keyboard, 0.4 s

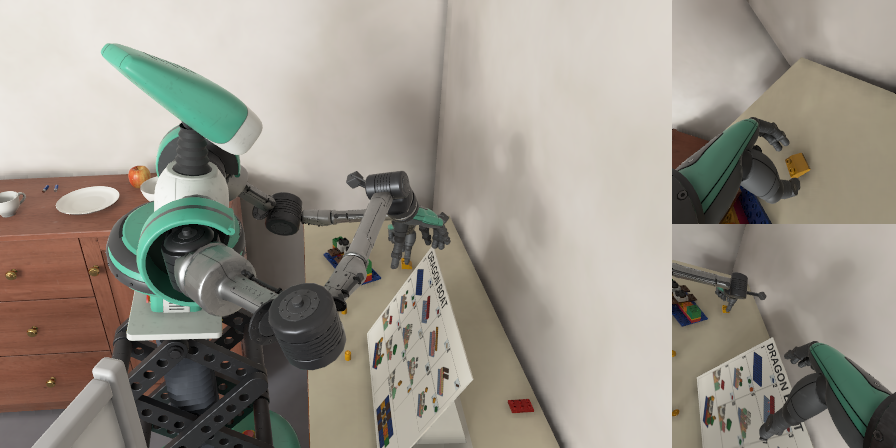R 148 657 1013, 0 100 -1, 71 0 70, 96, tips 15 -12 123, 21 106 124, 4 106 125, -13 107 122, -28 104 102. L 189 936 1432, 0 100 0, -6 0 -100, 50, tips 15 -14 124, 24 -80 125, 6 -79 126, -10 -40 66, -21 -39 60. Base. Camera 1700, -1 50 87, 100 2 0

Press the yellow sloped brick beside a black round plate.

L> a1 f21 w1 q1 x9 thumb 1 -4 0 index 0 3 0 middle 0 4 0 little 1 1 0
